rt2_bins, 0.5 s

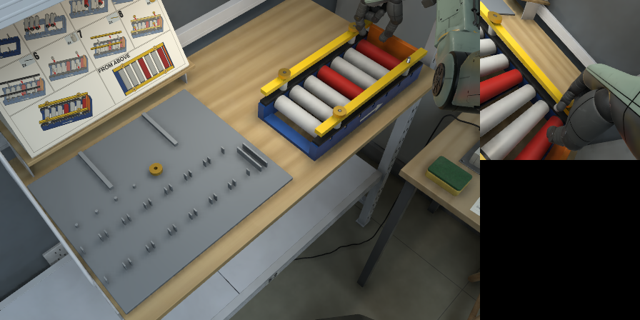R 723 -70 117, 1 0 -100, 60 80 0, 19, tips 19 29 148, 20 81 150, 8 52 90, -13 49 80. Base. Camera -195 378 855, 60 -7 -80, -12 -99 -1

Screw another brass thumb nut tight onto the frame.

0 155 154 127 128 128 128 211 128 128 128 128 129 128 128 128 128 128 128 128 128 128 128
